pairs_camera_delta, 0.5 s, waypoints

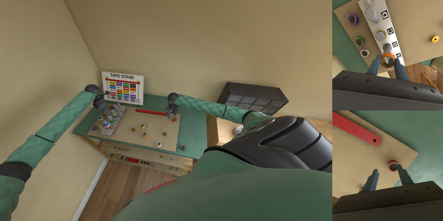R 52 47 960, 0 64 77, 87 -38 32, 52. L -477 9 876, 0 64 76, 71 54 -45, 37. Base. Camera 1658, 0 -64 -77

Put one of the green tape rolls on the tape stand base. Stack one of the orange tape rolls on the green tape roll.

R: position x=+23 y=+1 z=+4 rotation rx=-0.1 ry=+0.1 rz=-0.1 | L: position x=+0 y=+0 z=+0 grip=-8 | base forward=+0 left=+0 turn_left=+0.0
